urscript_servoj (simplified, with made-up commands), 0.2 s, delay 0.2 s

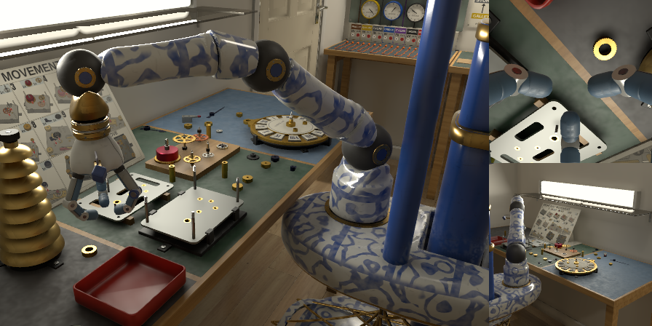R joints -52 47 3 47 -1 88 36, 404 476 846, -5 -1 -100, 95 31 -5, 34, tips 0 -25 132, 22 12 132, -22 12 133. Torso joints 320. Base. Camera -139 982 1269, 42 -81 -41, -88 -47 2
servoj([-0.9075, 0.8188, 0.0565, 0.8218, -0.0100, 1.5372, 0.6274])
rq_move(194)
set_thumb([0.000, -0.025, 0.132])
set_index([0.022, 0.012, 0.132])
set_middle([-0.022, 0.012, 0.133])
set_torso([0.320])
set_base([0.000, 0.000, 0.0000])

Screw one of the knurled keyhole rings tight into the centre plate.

servoj([-0.9207, 0.9952, 0.1250, 0.6079, -0.0690, 1.5664, 0.2562])
set_middle([-0.022, 0.012, 0.132])
set_base([0.000, 0.000, -0.0001])
